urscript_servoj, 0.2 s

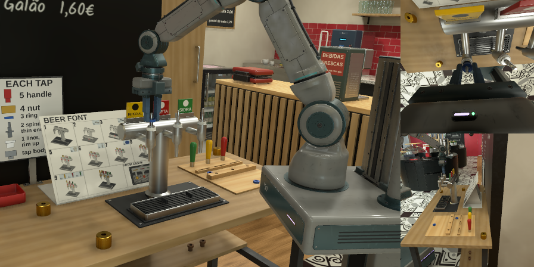R joints 33 25 0 100 0 56 27, 483 -273 313, 0 0 -100, -87 -50 0, 24. Torso joints 565. Base. Camera 531 971 581, -15 -96 -24, -99 14 6
servoj([0.5803, 0.4362, 0.0082, 1.7378, -0.0020, 0.9740, 0.4764])
rq_move(200)
set_torso([0.565])
set_base([0.000, 0.000, 0.0000])

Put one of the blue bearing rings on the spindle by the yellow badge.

servoj([0.5798, 0.4428, 0.0074, 1.7449, -0.0017, 0.9598, 0.4759])
rq_move(255)
set_base([0.000, 0.000, -0.0003])
